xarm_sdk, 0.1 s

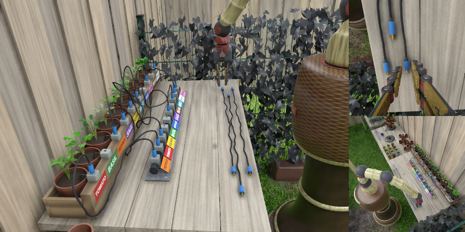R 463 -393 52, -1 -7 -100, 100 -2 0, 22. Base. Camera 524 1026 579, 13 -88 -45, -99 -11 -7
arm.set_servo_cartesian([463.3, -392.8, 52.4, -179.8, 3.8, 89.0])
arm.set_gripper_position(143)
base.move(0.0, 0.0, 0.0)

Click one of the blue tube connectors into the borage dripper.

arm.set_servo_cartesian([463.2, -381.5, 35.6, -180.2, 3.7, 90.4])
base.move(0.1, 0.0, 0.0)
